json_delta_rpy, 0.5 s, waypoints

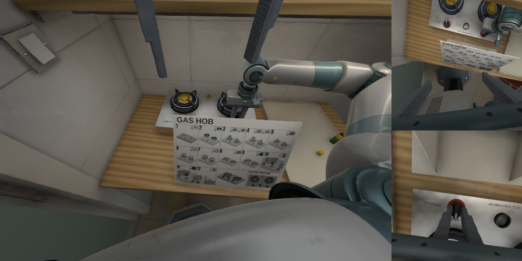R 467 -316 103, 0 1 -100, 38 93 0, 23. L 309 -95 495, 0 -1 -100, 0 -100 1, 128. Base. Camera 126 -23 585, 58 -16 -80, -27 -96 0

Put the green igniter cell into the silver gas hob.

{"right": {"position": {"x": -7.6, "y": -18.7, "z": 29.7}}, "left": {"position": {"x": 0.3, "y": -0.2, "z": -0.5}}, "base": {"forward": -0.1, "left": -0.1, "turn_left": 0.0}}
